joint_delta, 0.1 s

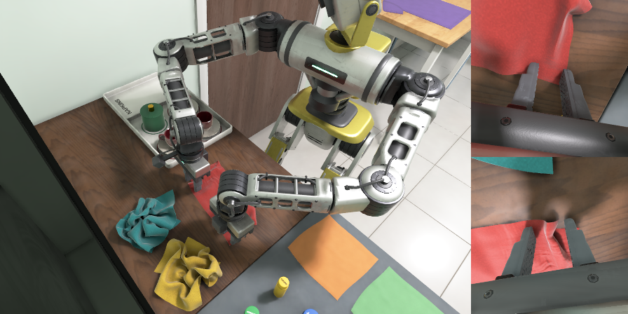R joints 78 39 -86 97 80 -87 71, 458 -158 15, 0 1 -100, -22 -98 -1, 36. L joints 80 10 -88 67 81 -87 -136, 515 25 13, 0 0 -100, 22 97 0, 27. Torso joints 318. Base. Camera 813 236 750, -53 -38 -76, -63 78 5

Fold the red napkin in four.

R499501500500499501499488 L498500499499499502500490 B500500500
